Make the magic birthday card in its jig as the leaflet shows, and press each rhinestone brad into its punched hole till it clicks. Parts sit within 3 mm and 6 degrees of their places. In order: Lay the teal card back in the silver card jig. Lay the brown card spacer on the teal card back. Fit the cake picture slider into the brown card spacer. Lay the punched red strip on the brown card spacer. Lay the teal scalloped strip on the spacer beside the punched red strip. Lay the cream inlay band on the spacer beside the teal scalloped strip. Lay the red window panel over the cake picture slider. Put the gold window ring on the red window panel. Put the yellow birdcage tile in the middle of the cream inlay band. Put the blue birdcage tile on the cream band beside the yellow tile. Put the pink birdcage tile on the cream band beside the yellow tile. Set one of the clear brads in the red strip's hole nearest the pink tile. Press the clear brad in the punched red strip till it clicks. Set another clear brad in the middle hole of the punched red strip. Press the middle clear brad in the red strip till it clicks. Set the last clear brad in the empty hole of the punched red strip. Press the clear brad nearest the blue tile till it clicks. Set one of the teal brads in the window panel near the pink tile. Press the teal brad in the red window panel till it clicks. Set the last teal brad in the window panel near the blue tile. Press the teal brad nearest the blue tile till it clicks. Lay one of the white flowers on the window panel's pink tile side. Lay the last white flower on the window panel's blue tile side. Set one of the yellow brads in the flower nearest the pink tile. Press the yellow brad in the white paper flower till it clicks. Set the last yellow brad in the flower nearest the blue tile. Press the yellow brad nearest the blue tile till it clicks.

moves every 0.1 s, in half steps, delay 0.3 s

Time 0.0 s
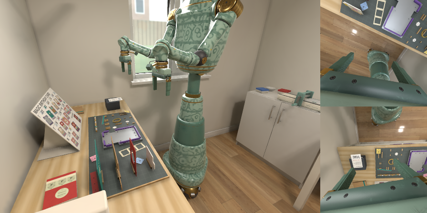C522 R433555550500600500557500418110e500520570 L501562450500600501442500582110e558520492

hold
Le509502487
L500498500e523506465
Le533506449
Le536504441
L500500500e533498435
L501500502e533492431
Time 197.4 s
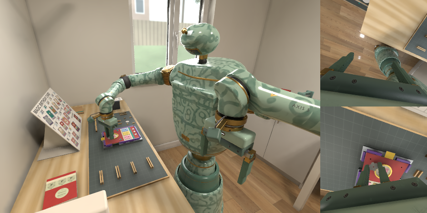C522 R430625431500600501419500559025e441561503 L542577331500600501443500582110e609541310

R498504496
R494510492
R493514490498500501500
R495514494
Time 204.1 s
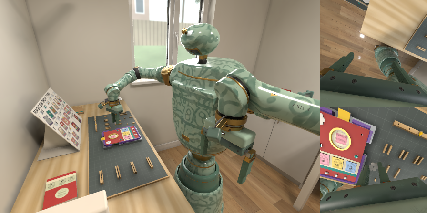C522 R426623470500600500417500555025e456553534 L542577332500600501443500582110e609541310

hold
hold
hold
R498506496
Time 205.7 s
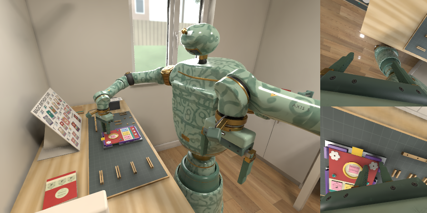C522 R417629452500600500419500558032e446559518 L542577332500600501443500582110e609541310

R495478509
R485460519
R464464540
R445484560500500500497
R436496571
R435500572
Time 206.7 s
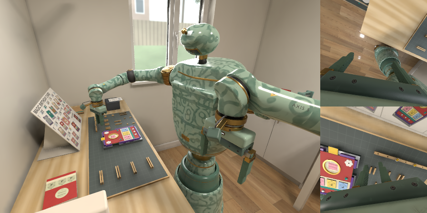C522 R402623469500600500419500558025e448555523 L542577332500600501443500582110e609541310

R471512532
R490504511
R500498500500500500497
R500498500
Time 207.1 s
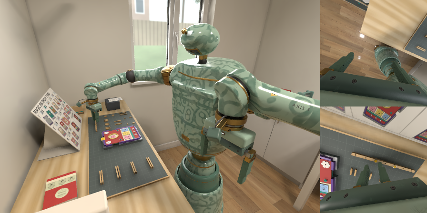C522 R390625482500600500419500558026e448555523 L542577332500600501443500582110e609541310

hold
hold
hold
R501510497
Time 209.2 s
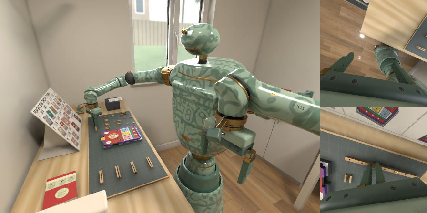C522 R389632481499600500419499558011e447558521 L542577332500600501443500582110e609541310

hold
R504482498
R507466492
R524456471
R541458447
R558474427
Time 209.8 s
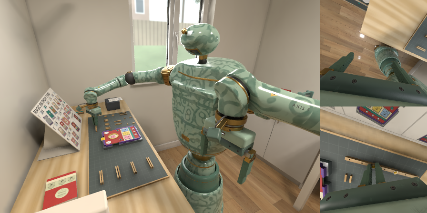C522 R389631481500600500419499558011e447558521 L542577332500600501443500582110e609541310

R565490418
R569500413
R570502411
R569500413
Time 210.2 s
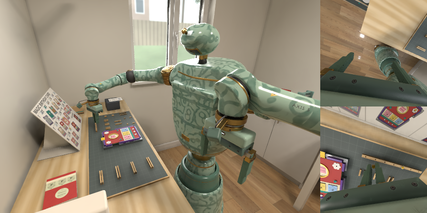C522 R397623471499600500419499558011e448555522 L542577332500600501443500582110e609541310

R569500413
R569500413
R569502413499500498500
R564506420e483510442
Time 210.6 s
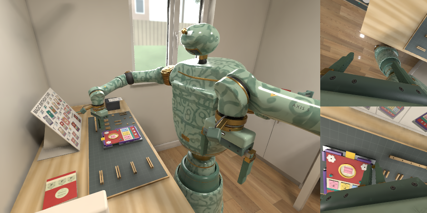C522 R411623453499600500419499558011e445557517 L542577332500600501443500582110e609541310

R555512431
R533510458
hold
hold
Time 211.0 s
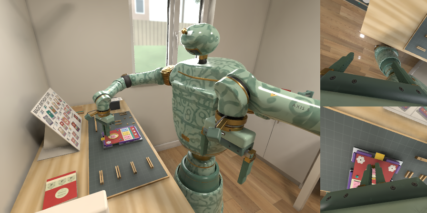C522 R425624435499600500419499558011e442560506 L542577332500600501443500582110e609541310

hold
R498500496
R497502493
R496506491
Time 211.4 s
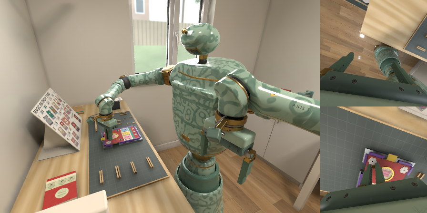C522 R429625430499600500419499558011e441561501 L542577332500600501443500582110e609541310

R497508493
R498508496
R499506498
R500506500
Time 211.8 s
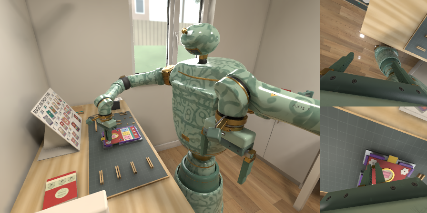C522 R429626429500600500419500558011e440562500 L542577332500600501443500582110e609541310

R500506500
hold
R501500502
hold
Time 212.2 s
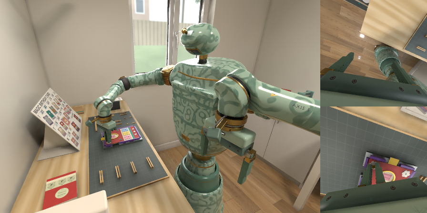C522 R428628428500600500419500558011e441563499 L542577332500600501443500582110e609541310

hold
R500500500500500500506
hold
hold
hold
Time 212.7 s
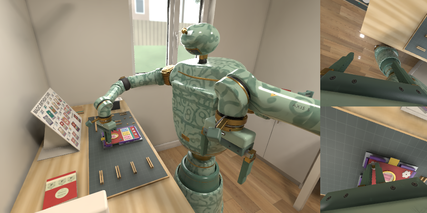C522 R428628428500600500419500558011e441563499 L542577332500600501443500582110e609541310

R503498501
R503492501
R498488501
R494488505
R487490511
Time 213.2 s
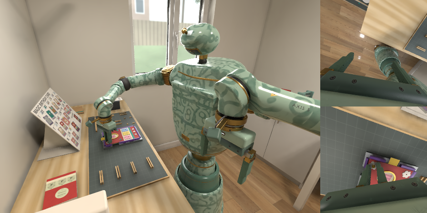C522 R428628428500600500419500558017e441563499 L542577332500600501443500582110e609541310

R487498511
R490508507
R495514504
R499514503
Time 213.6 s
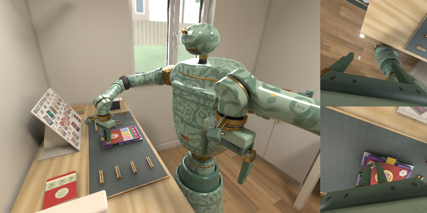C522 R427626429500600500419500558017e441562500 L542577332500600501443500582110e609541310

R499516503
R499518503
hold
hold
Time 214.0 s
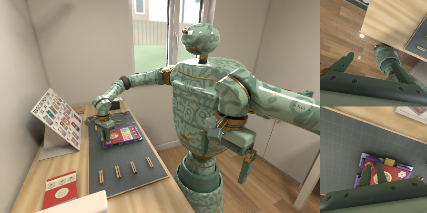C522 R426627430500600500419500558017e441562501 L542577332500600501443499582110e609541310

R497500504
R494484510
R476472538
R460470568
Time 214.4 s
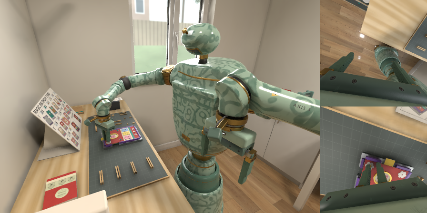C522 R426628430500600499419500558017e441562501 L542577332500600501443499582110e609541310

R447482588
R441494593500500500503
R440498596
R441500598
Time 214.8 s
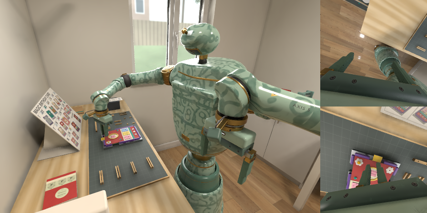C522 R420623440500600500419500558017e442559507 L542577332500600501443499582110e609541310

R441500598
R440500596
R440498596
R440498596501500502503
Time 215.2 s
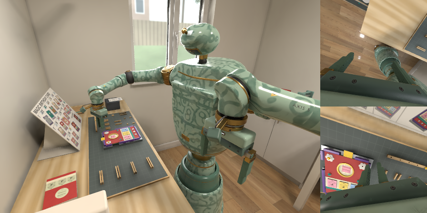C522 R407623460500600500419500558020e446556519 L542577332500600501443499582110e609541310

R441498598
R440502596
R445508589
R453514574
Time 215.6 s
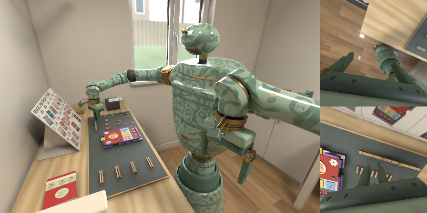C522 R394623480500600500419500558023e449554525 L542577332500600501443499582110e609541310

R473510544
R490504516
hold
hold
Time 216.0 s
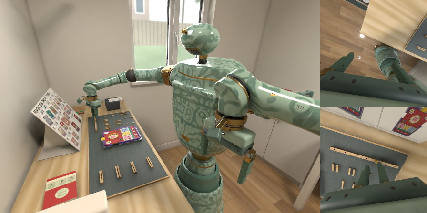C522 R383625497500600500419500558023e449554525 L542577332500600501443500582110e609541310

hold
hold
R499510498
R498520496
R497528495
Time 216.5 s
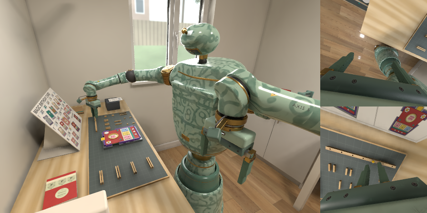C522 R382625498500600500419500558023e449555524 L542577332500600501443500582110e609541310

R498528496
R499520498
R502510499
R502504499
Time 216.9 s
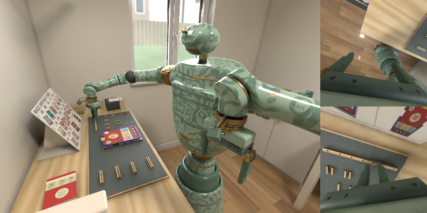C522 R382629497500600500419500558023e448556522 L542577332500600501443500582110e609541310

hold
hold
R500498500500500500496
hold
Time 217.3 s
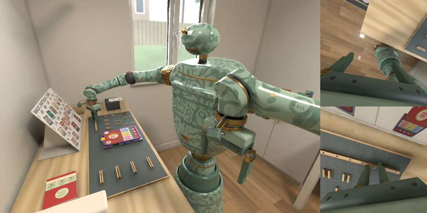C522 R382632497500600500419500558023e448558522 L542577332500600501443500582110e609541310

R501498502500500500496
hold
R500500500500500500496
R500500500
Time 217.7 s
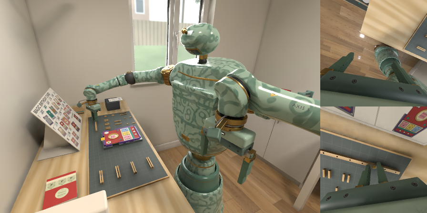C522 R382632496500600500419500558015e448558521 L542577332500600501443500582110e609541310

R500500500500500500497
hold
hold
R502498499500500500497
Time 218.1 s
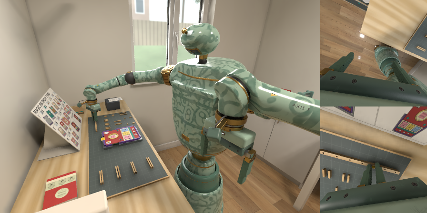C522 R382632497500600500419500558011e448558521 L542577332500600501443500582110e609541310

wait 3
R500500500
R502492499
R502480499
R510464489
R526454472
R542460453
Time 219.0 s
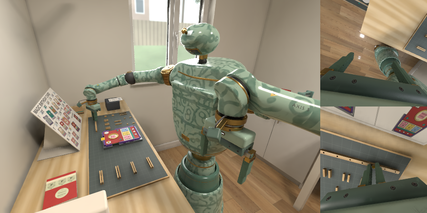C522 R382630497500600500419500558011e448557522 L542577332500600501443500582110e609541310

R555480438
R561494428
R564500425
R565502424
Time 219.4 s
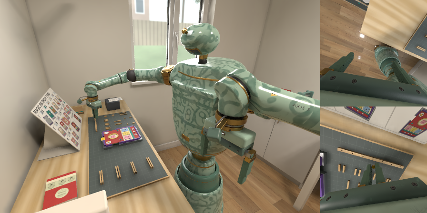C522 R390623488499600500419499558011e450554526 L542577332500600501443500582110e609541310

R566502426
R566500426
R565500424
R561504428
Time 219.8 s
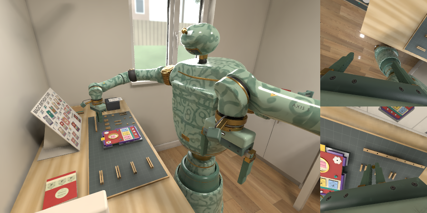C522 R401623474499600500419499558011e450554527 L542577332500600501443500582110e609541310

R555512435e484508472
R540514454
R520506477
hold
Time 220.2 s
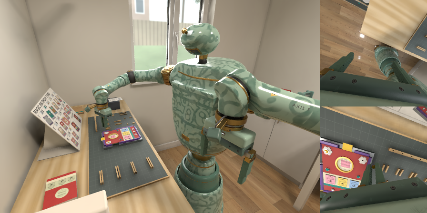C522 R415624459499600500419499558011e448556523 L542577332500600501443500582110e609541310

hold
hold
R498502496
R497504493
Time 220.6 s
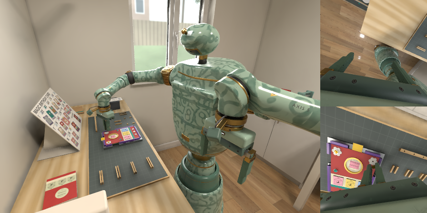C522 R418625454499600500419499558011e447557520 L542577332500600501443500582110e609541310

R496506491
R496508491
R497508495
R499506498
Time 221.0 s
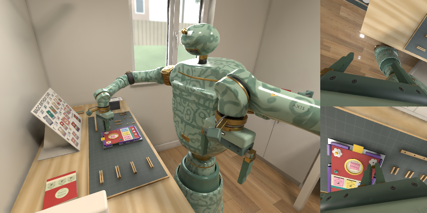C522 R418626453500600500419500558011e446557519 L542577332500600501443500582110e609541310

R501506502
R503506501
hold
hold
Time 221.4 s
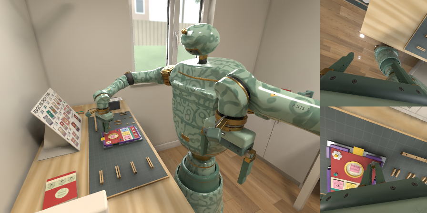C522 R417627452500600500419500558011e446558518 L542577332500600501443500582110e609541310

hold
R500500500500500500506
hold
hold
hold
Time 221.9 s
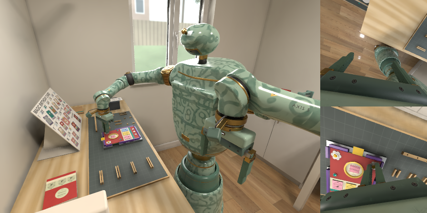C522 R418628452500600500419500558011e446558518 L542577332500600501443500582110e609541310

R501494502
R499488503
R494488505
R486494511
R486504513
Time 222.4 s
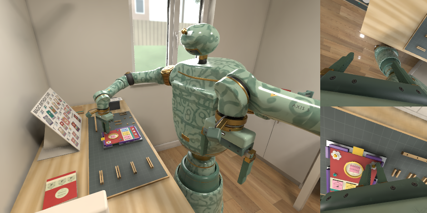C522 R417628452500600500419500558017e446558518 L542577332500600501443500582110e609541310

R493514508
R499518503
R500518500
R498520501
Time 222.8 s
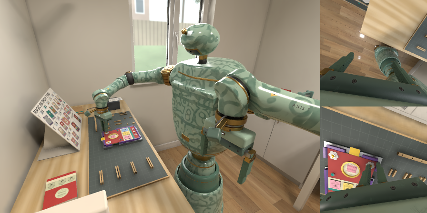C522 R415627454500600500419500558017e446558519 L542577332500600501443500582110e609541310

hold
hold
R499508503
R501496502
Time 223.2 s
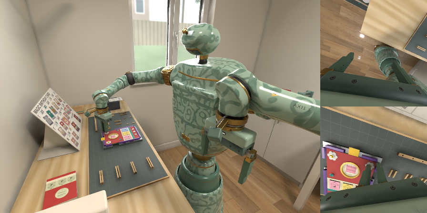C522 R415628454500600500419500558017e446558518 L542577332500600501443499582110e609541310

R504472500
R511444499499500503507
R524420499
R535408499500500500529
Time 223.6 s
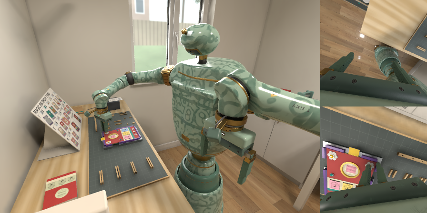C522 R415627454500600500419500558017e446558519 L542578332500600501443500582110e609541310

R539402499
R540404496501500497534
R534420497
R526442499
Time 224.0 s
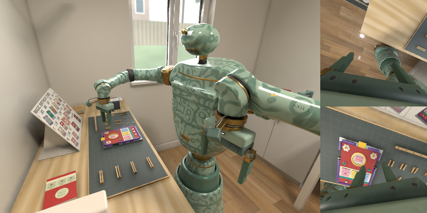C522 R420610454499600499419499558046e447553522 L542577332500600501443500582110e609541310

R513470500
R504490500
hold
hold
